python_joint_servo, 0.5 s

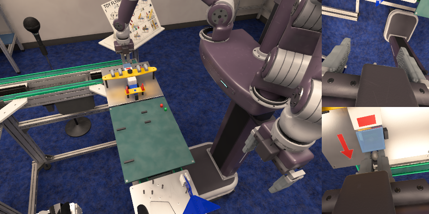R joints 32 49 25 80 0 26 -121, 428 -416 998, 0 0 -100, 100 -1 0, 13. L joints 48 -7 27 115 0 44 -48, 252 398 1235, 0 0 -100, 0 -100 0, 94. Torso joints 910. Base. Camera 563 522 1685, -23 -62 -75, -95 32 3
right.servo_j([0.555, 0.848, 0.435, 1.405, 0.000, 0.453, -2.116])
right.gripper.move(0.013)
left.servo_j([0.832, -0.118, 0.476, 2.008, 0.000, 0.776, -0.832])
left.gripper.move(0.094)
torso.move(0.910)
base.move(0.000, 0.000, 0.000)

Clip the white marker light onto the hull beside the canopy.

right.servo_j([0.555, 0.874, 0.437, 1.386, 0.000, 0.443, -2.117])
right.gripper.move(0.009)
left.servo_j([0.830, -0.118, 0.476, 2.008, -0.001, 0.777, -0.830])
